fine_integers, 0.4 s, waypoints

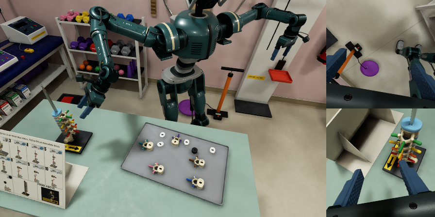R 171 -694 274, -4 -71 -70, -100 5 0, 61. L 294 469 313, 1 0 -100, 0 -100 0, 110. Base. Camera 820 -665 840, -61 36 -70, 49 87 2
17106,-69433,27359,17064,-17923,7117,6058,29366,46932,31348,31398,72,141,11000,0,0,0

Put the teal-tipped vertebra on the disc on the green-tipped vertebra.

20792,-64825,24723,21415,-14124,8978,6058,29353,46933,31334,31399,71,135,11000,-19,9,-3
